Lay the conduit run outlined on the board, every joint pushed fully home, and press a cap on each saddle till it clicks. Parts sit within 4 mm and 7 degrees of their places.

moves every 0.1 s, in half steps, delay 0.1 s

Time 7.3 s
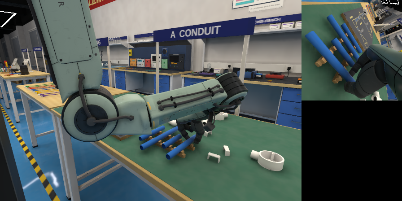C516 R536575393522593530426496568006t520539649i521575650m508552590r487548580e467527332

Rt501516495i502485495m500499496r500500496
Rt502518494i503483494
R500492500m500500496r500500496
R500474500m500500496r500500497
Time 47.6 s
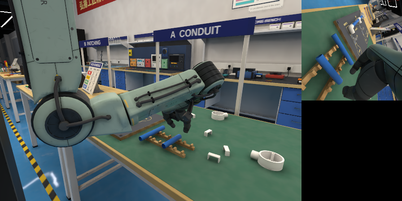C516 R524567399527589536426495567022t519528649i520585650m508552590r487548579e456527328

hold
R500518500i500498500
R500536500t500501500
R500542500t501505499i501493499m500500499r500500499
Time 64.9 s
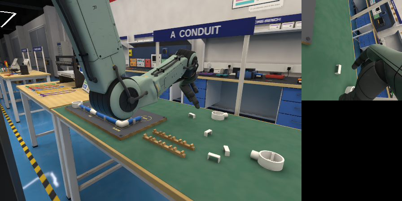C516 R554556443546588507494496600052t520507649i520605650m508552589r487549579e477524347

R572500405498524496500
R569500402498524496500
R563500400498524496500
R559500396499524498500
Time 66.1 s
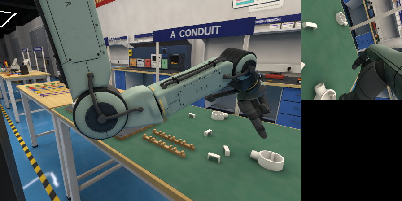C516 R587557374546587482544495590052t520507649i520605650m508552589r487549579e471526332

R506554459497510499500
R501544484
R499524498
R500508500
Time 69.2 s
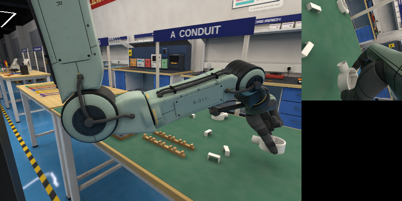C516 R588561366546586480547496588036t519518649i520593650m508552581r487549572e468527331

R462470598498466501500t502520497m500500497r500501497
R454490607501462502500
R445500607503458501500m500501498r500501497
R441500604503458501500
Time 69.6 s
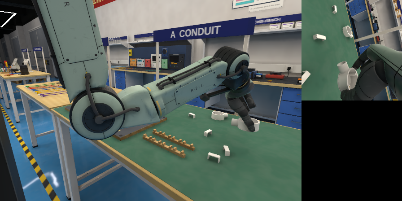C516 R579556388550586491523497597036t519518649i520593650m508552577r487550569e470527333

R435500601501458502500
R429500599501458502500
R425502595501458502500
R421502592503458501500
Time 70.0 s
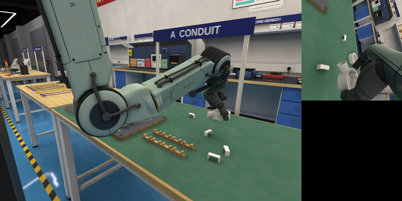C516 R564556410550586507492497600036t520518649i520593650m508553576r487551567e471526335

R417500588503458501500
R412500583501458502500
R409500578501458502500
R405500573502458504500
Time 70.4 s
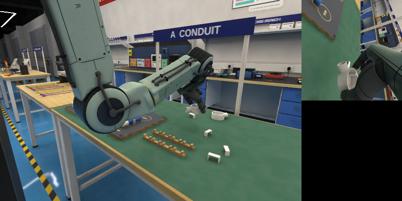C516 R543556432545586523458498591036t520518649i520593650m508553576r487551567e471526339

R400500567502458504500
R397500562501458502500
R395500558501458502500
R393500555502458504500
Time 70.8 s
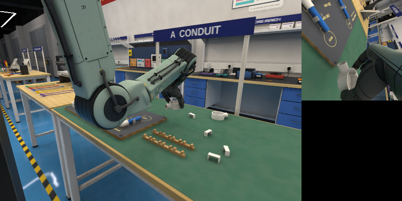C516 R523556444537587534435498576036t520518649i520593650m508553576r487551567e471526342

R391504547501458502500
R394514539501460502500
R412536529501468502500
R434556520502476504500
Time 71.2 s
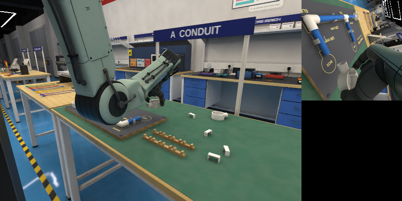C516 R500558454525587543416497554036t520518649i520593650m508553576r487551567e470525345

R463558510502484504500
R486546503
R496524500
R497508499
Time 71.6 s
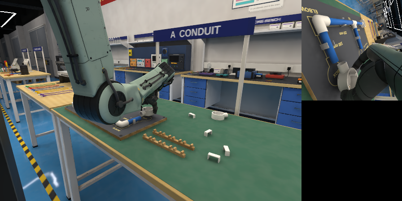C516 R493569456520587545411496546036t520518649i520593650m508553576r487551567e468525346

R499500498500500500500
hold
R500502500
R501512502
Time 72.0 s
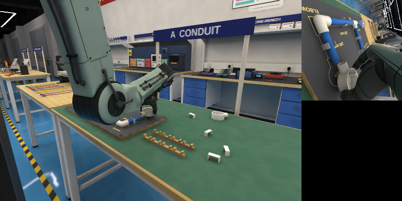C516 R493569456520587546411496546036t520518649i520593650m508553576r487551567e468525346

R498520501498500501500
R494518496
R492512493
R489506488
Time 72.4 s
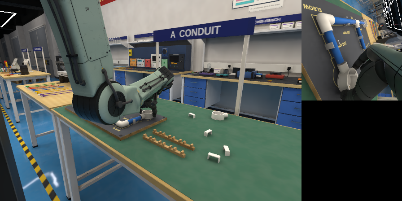C516 R492573456519587545411496546036t520518649i520593650m508553576r487551567e468525345

R485502483
R485502483
R488502486
R493502490
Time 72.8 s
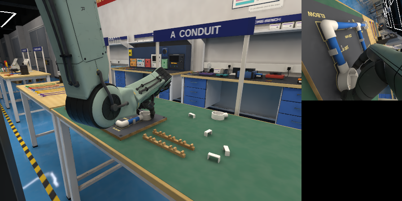C516 R489573452520587545411496546036t519518649i520593650m508553576r487551567e466526341

R496502497
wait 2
R500504500t502515498i501485498r500501500
Rt501505500i501495500r500501500
Rt500499500i500501500r500499500
Rr500499500
Rt500499500i500501500
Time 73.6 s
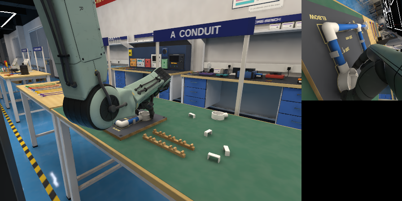C516 R489573452520587545411496546038t519517649i519594650m508553576r487551567e465526341

hold
Rt500497500i500502500
Rt501494500i501507500m500499504r500499503
Rt500491500i500510500m500500507r500499506
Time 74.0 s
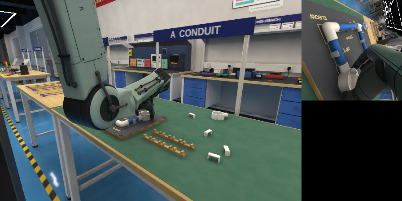C516 R488574452519587545411496546043t519513649i519597650m508553577r487550568e465526341

R501498502t500494500i500507500m500500507r500499506
R503482505498504501500t500497500m500500507r500499507
R507464510498510501500m500500506r500499506
R514444520496520502500m500500505r500499505
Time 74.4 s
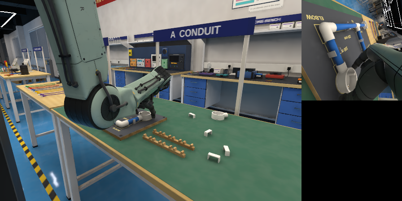C516 R489570453521588544413496549052t519507649i520604650m508552586r487549577e466526342

R524436530494530505500
R534456541492540506500
R541486549492546506500r500500501
R544498551493550508500
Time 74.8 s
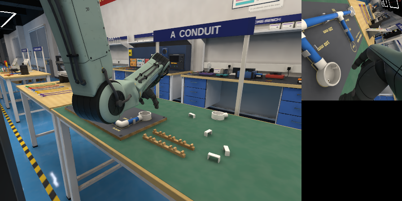C516 R495561460527591533428496569052t519507649i519604650m508553589r487548579e468525346

R546498551494550510500
R548498550494550510500
R551500546496550509500
R552500545497550511500
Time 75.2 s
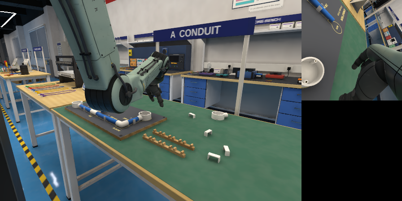C516 R507561471529595515464496593052t519507649i519604650m508553589r487548580e472522359

R551500543498550510500
R552500541498552510500
R555500537501552511500
R556500534503550510500
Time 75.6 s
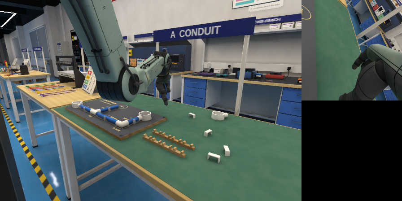C516 R517561479524597504498496600052t519507649i519604650m508553589r487548580e475518367

R556500530503550510500
R554500526503550510500
R553500520503550510500
R554500517505550511500
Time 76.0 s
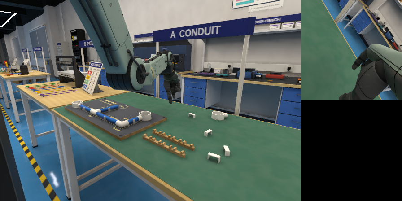C516 R529561485515599498536496593052t519507649i519604650m508553589r487548580e479513377

R555500515507550510500
R549502508508546507500
R541502506507540505500
R530502502505532504500
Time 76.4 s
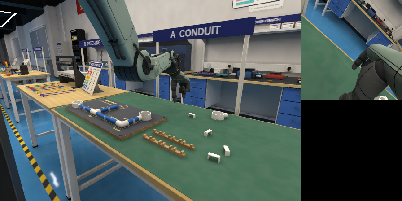C516 R540561488507600499567496574052t519507649i519604650m508553589r487548580e484507384

R521500501503522501500
R511502499
R504500498500502500500
hold
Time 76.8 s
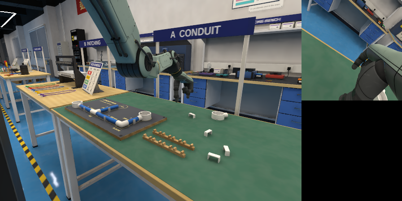C516 R544561489505600500576496564052t519507649i519604650m508553589r487548580e485505387

hold
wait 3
R500498500e500510500
Re500518500
Re500520500
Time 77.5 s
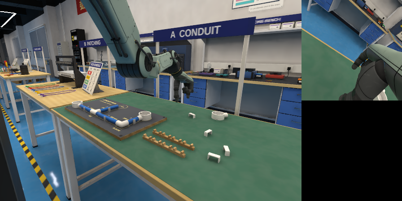C516 R544561489505600500576496565052t519507649i519604650m508553589r487548580e485507387

Re501518502
Re501520502
Re501524502
Re501528502
